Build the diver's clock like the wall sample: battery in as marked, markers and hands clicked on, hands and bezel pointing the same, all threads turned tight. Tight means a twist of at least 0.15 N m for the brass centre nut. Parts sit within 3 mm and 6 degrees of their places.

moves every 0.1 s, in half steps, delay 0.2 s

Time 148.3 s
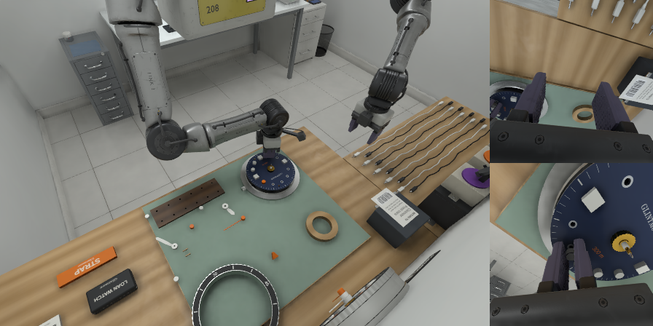C551 R522677406500600500507500400011e447627375 L594646401500600501564500423060e623566469

R500504500502500501500
R501510498
R501510498
R500506500
R499504502
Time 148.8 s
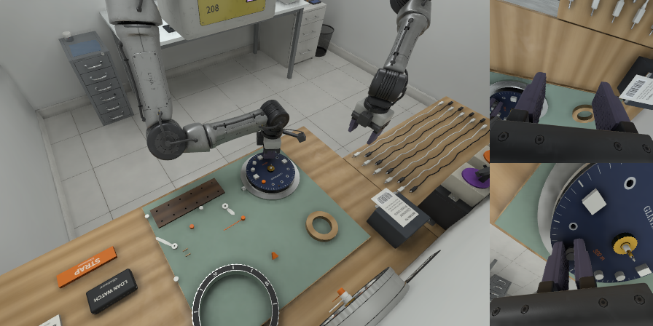C551 R522678406500600500507500400011e447627375 L594646401500600501564500423060e623566469

R500504500
hold
hold
R500508500500498500500
R500516500
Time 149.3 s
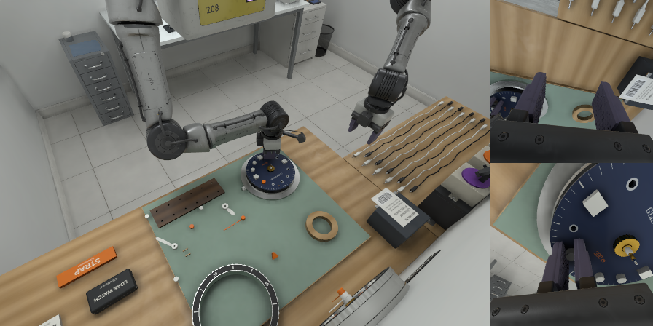C551 R522679406500600500507500400011e447627375 L594646401500600501564500423060e623566469

R498522499
R498526499
hold
R498522499
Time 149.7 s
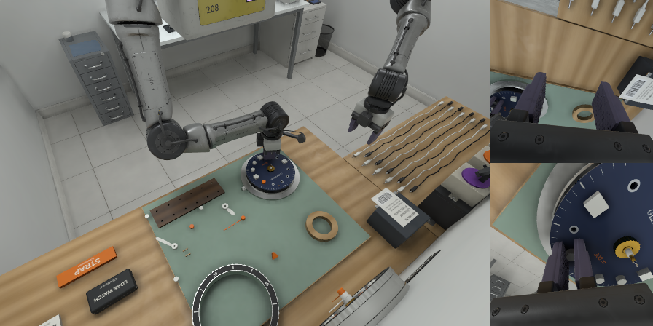C551 R522679406500600501508501400011e447627375 L594646401500600501564500423060e623566469

R498512499
R498502499499500502510
R498500499499500502506e503496492
R498500499500500500500
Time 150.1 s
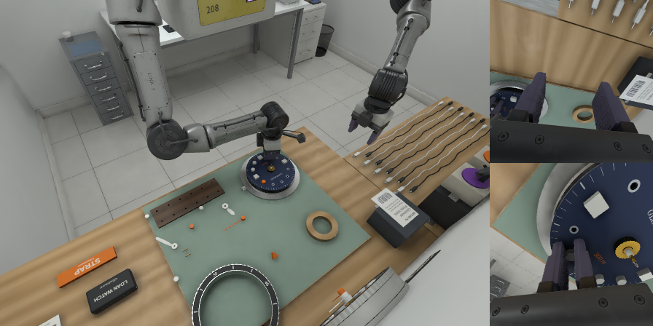C551 R522679406500600500508500400011e447627375 L594646401500600501564500423060e623566469

hold
hold
hold
hold
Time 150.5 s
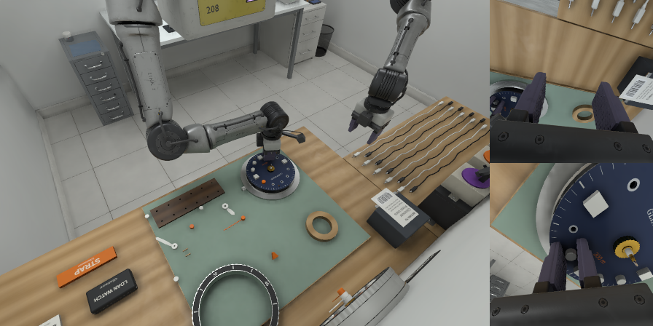C551 R522679406500600500508500400017e447627374 L594646401500600501564500423060e623566469

hold
R498484499
R493470492500504500505
R472468471500516500500
R447474448500530500500
R424482428500542500500
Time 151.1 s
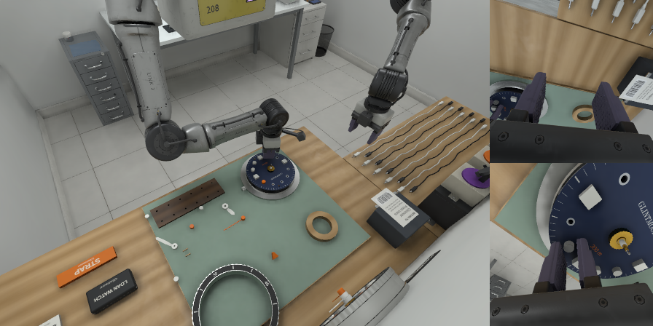C551 R521675405500600500506500400017e447627373 L594646401500600501564500423060e623566469

R417486418500546500500
R413492415500548500500
R413496415500550500500
R413500415499550502500
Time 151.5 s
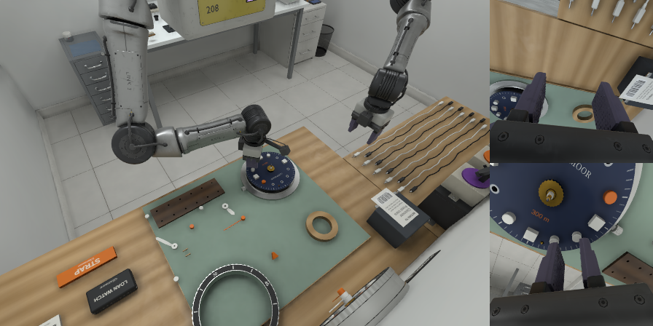C551 R505671389500600500476500403022e429624368 L594646401500600501564500423060e623566469

R413502415499548502500e409460485
R413508415500548500500e412456487
R415514417500548500500
R422518424500544500500
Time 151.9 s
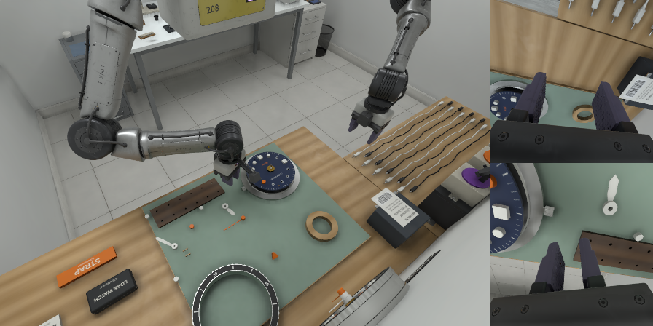C551 R487671371500600500443500418022e409617365 L594646401500600501564500423060e623566469

R433520432500538500500
R450518450499528502500
R468512469497518500500
R485506486498508499500
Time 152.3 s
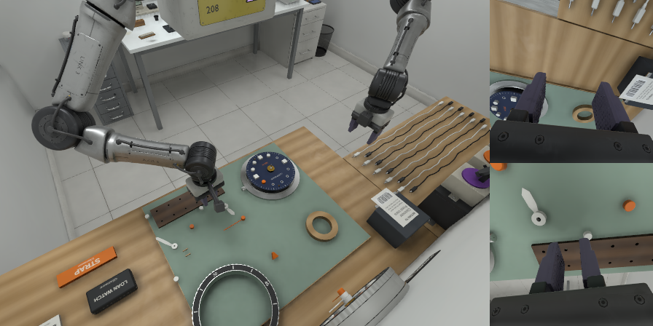C551 R471675355500600500420500439022e394609364 L594646401500600501564500423060e623566469

R494504495500502500500
hold
R502500501
hold
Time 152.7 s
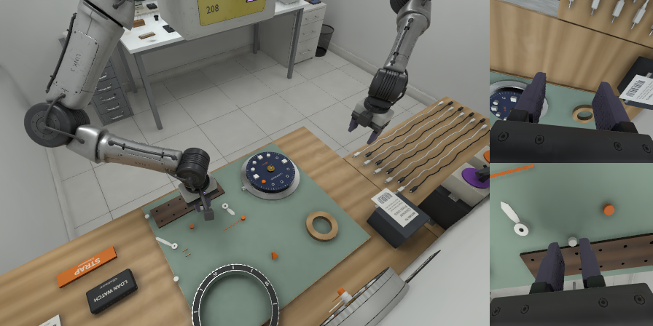C551 R468676353500600500417500444022e391607365 L594646401500600501564500423060e623566469

hold
R501514498
R501530498
R500536500
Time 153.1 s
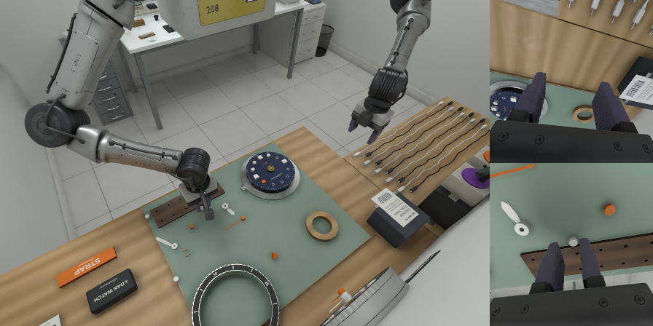C551 R468676353500600500417500444022e391607365 L594646401500600501564500423060e623566469

R499534502
R499530502501500498500
R500526500
R500516500
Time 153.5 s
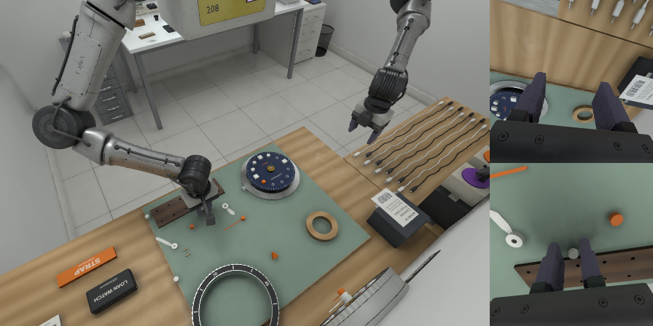C551 R468683353500600500417500444022e393610366 L594646401500600501564500423060e623566469

hold
hold
R500498500500500500477
hold
hold
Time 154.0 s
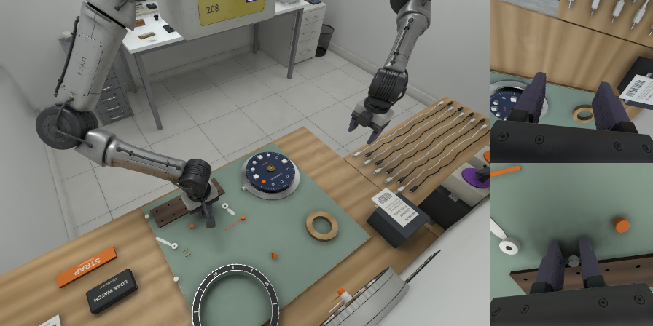C551 R468687353500600500417500444022e393611367 L594646401500600501564500423060e623566469

hold
hold
hold
hold
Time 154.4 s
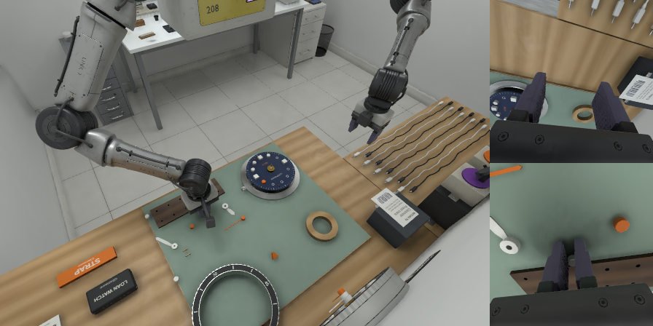C551 R468686353500600500417500444012e393611367 L594646401500600501564500423060e623566469

hold
R502484501
R506468505500496500500
R527456520500482500500
R550452540500464500500
R571450558500452500500
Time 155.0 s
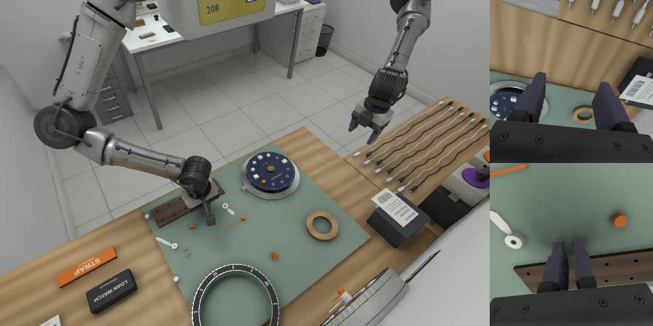C551 R469683353500600500418500443011e393610366 L594646401500600501564500423060e623566469

R581452568500444500500
R588464573500438500500e580526483
R591478575500436500500e592528487
R594490575500436500500e601530495
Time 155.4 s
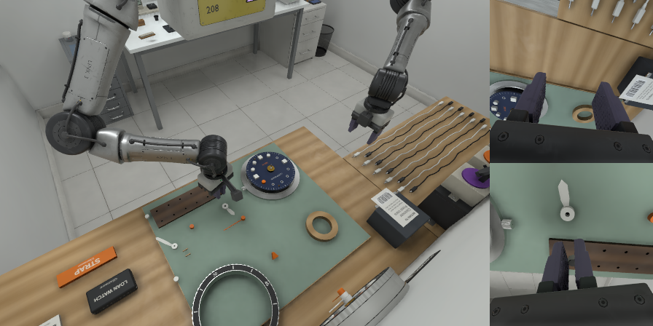C551 R482673364500600500440500420011e401613364 L594646401500600501564500423060e623566469

R594498578500436500500e606528502
R593500577500436500500
R591500575500436500500
R593502577500434500500
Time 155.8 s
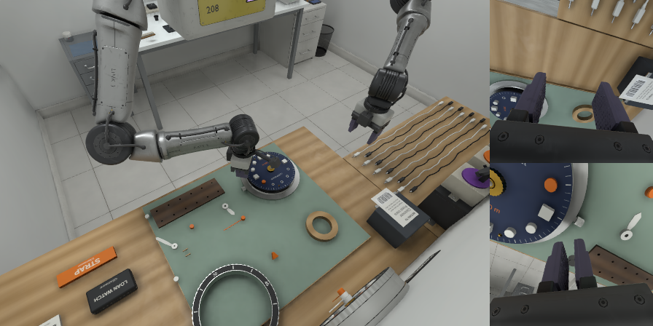C551 R502670380500600500484500401011e422619362 L594646401500600501564500423060e623566469

R591504575500436500500
R581514568500444500500
R568524556500452500500
R547530540501466498500
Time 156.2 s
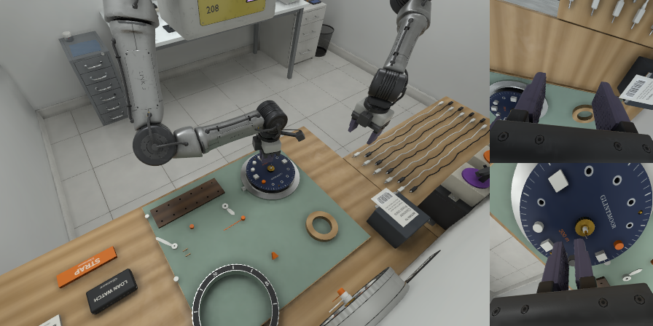C551 R521670397500600499532499405011e446622365 L594646401500600501564500423060e623566469

R529526524501480498500
R511516508500492500500
R502506501500498500500
R500500500
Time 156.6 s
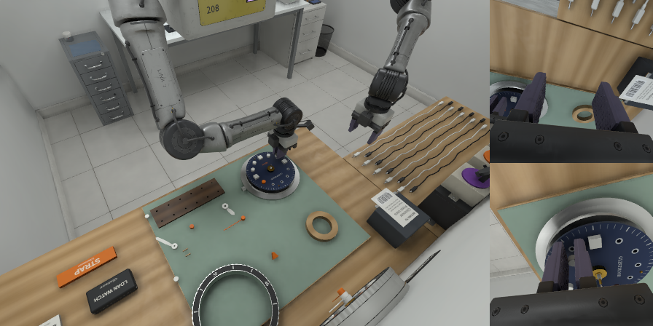C551 R532676406500600500555500417011e459622370 L594646401500600501564500423060e623566469

hold
R500500500
R500504500
R500510500
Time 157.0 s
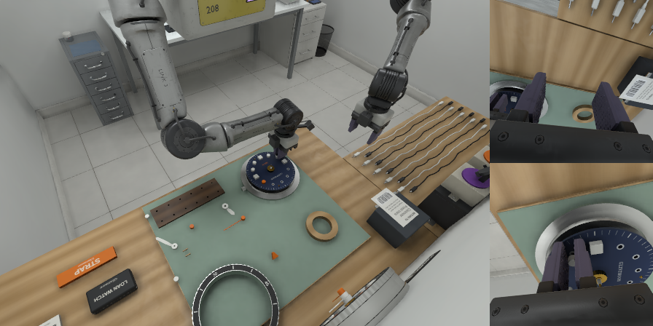C551 R533677406500600500556500417011e460622370 L594646401500600501564500423060e623566469

R500510500
R500506500500498500500
R500504500
R500504500
